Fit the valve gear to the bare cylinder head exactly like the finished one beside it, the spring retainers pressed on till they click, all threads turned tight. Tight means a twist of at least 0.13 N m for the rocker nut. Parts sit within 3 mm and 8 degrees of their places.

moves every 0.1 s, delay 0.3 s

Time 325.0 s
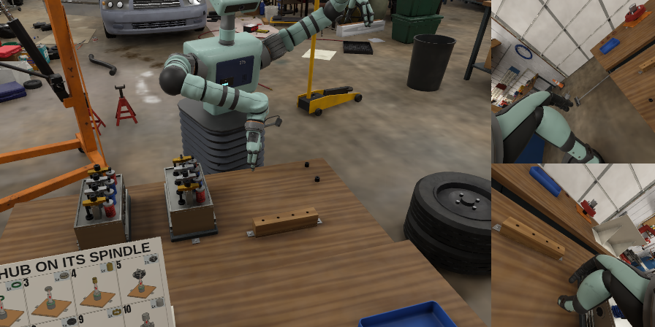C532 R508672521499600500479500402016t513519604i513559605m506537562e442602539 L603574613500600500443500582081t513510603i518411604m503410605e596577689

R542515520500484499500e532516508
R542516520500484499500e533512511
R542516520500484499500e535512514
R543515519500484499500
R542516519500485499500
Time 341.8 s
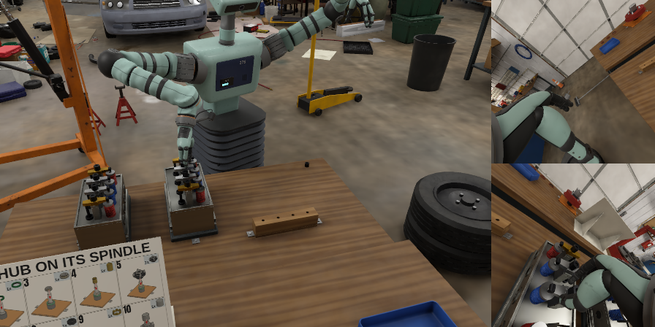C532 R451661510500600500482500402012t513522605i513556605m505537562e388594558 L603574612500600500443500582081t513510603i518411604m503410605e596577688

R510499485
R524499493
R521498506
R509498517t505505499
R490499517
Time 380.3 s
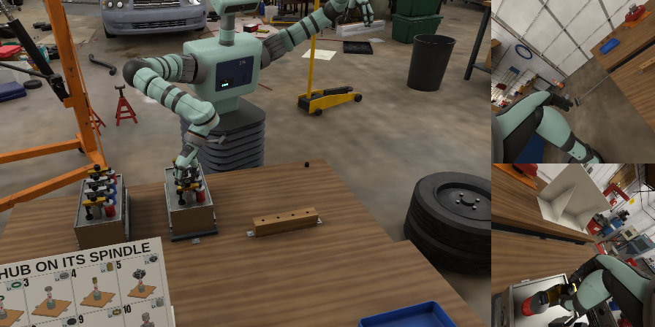C532 R455661481500600500434500425014t513520604i513558605m505536562e413597543 L602573613500600500443500582081t513510603i518411604m503410605e596577688

Rt500503499i500497499m500501500
Rt499500500i499501500m500500501
Rt499497501i499502501m500500501
Rt500510498i501489497m500500499
Rt502524491i504475490m500500497
Rt500502500i500500501m500500501
Rt501507498i501493498m500500501
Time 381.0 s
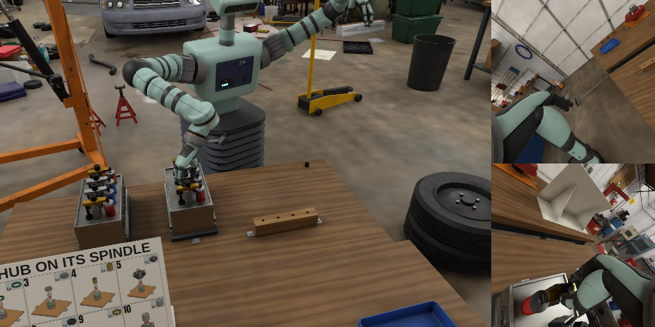C532 R455661482500600500434500425010t513523604i513555605m505537563e412597543 L602573613500600500443500582081t513510603i518411604m503410605e596577688

Rt502520492i502480491m500500498
Rt504531484i506469482m500500497
hold
Ri499474484m500500497
hold
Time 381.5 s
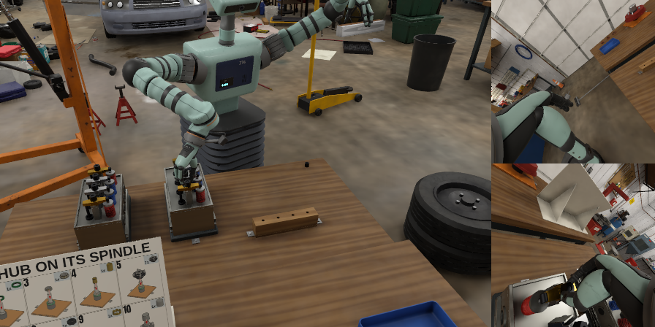C532 R455661482500600500434500425004t513527604i516551605m505537562e412597543 L602573613500600500443500582081t513510603i518411604m503410605e596577688

Rm500500497
Rt509528486m500500497
hold
R495497503501502500500
R494497504501508500500m500501498
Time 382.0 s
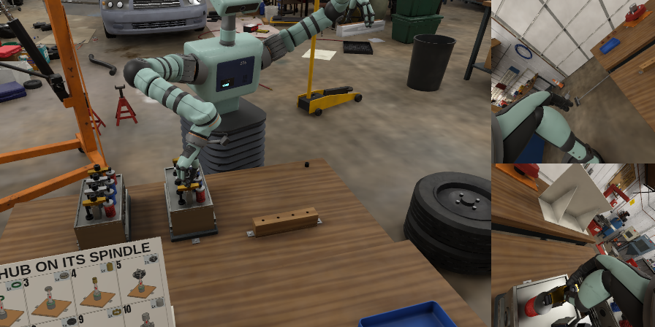C532 R457661481500600499434500424000t508529602i516548604m505537557e413597543 L603574612500600500443500582081t513510603i518411604m503410605e596577689

R494498504500515500500
R494498504500519500500
R494498505501520501500
R494498505501519501500
R493498506501517500500
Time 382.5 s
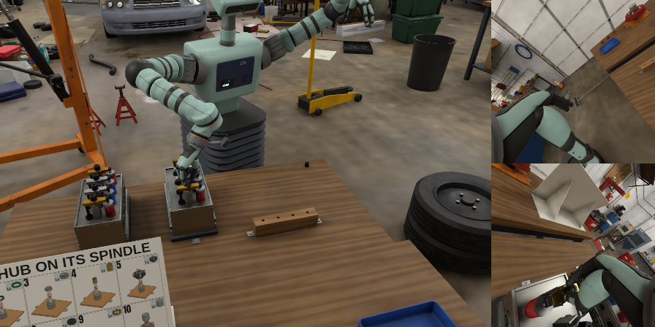C532 R457661481501600499427500432001t508529603i516548604m505538554e415597542 L603574612500600500443500582081t513510603i518411604m503410605e596577689

R493497507501515500500t511528486m500500499
R493497508501514500500
R493497509501511500500
R493497510501507500500
hold
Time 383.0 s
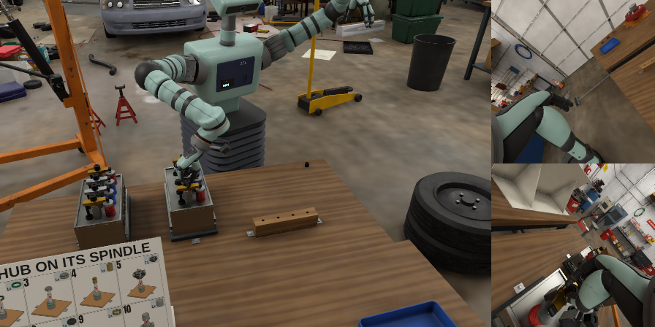C532 R456661480500600500410500457000t504530602i517546603m505538553e422597540 L603574612500600500443500582081t513510603i518411604m503410605e596577689

hold
R495497508t513527488i502477486
R497498506t512519493i501483491m500500502
R498498503t510504500i498498499m500498506
R499498502t510492502i497512502m500500507
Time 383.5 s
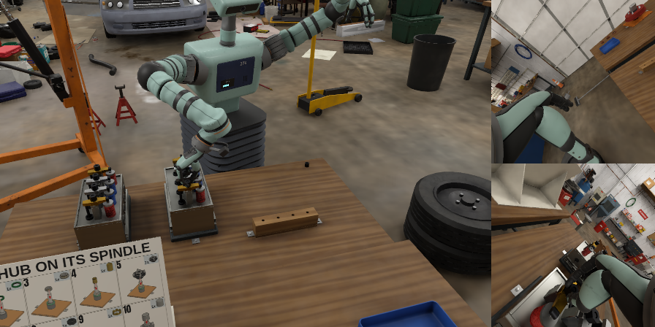C532 R456661480500600499406500466000t503530602i517545603m505538552e424597540 L603574611500600500443500582081t513510603i518411604m503410605e596577689

Rt511491503i497515503m500501506
R498498503t506490502i497518503m500500505
Rt502495501i497518502
Rt500498500i498508500
Rt499500500i500499500
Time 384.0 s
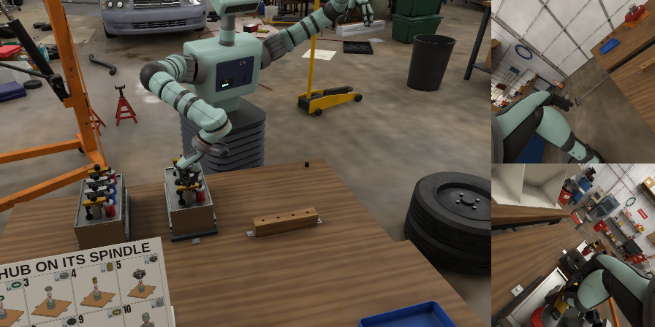C532 R457661480500600500406500467005t511525604i515547603m505537559e427598540 L602573612500600500443500582081t513510603i518411604m503410605e596577689

Ri500496500
Ri500496500
hold
R499493502
R499484502i500499500
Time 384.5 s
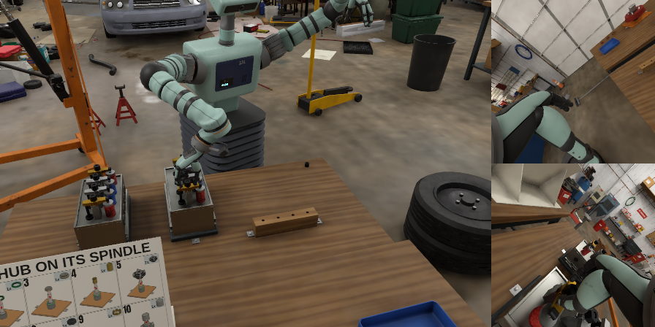C532 R456661480500600500405500467016t513520605i513561606m505536562e427599540 L602574613500600500443500582081t513510603i518411604m503410605e596577688

R502480504500499500500
R508482508500497500500
R517489515500493500500
R525498524500489500500
R531505530500487500500
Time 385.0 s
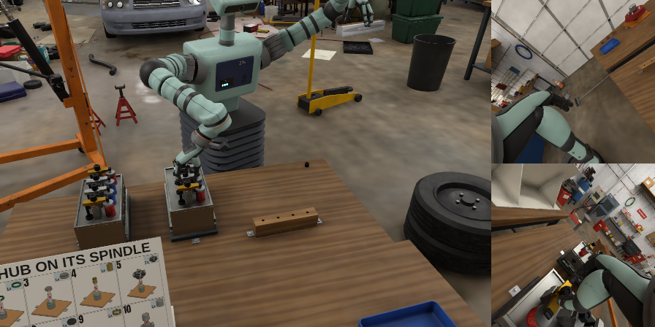C532 R457657481500600500406500467015t513520605i512559605m505536562e427596540 L602573613500600500443500582081t513510603i518411604m503410605e596577688

R535508533500486500500
R537511534500485500500
R536513534501484499500
R536514534501484499500
R536514534500485500500
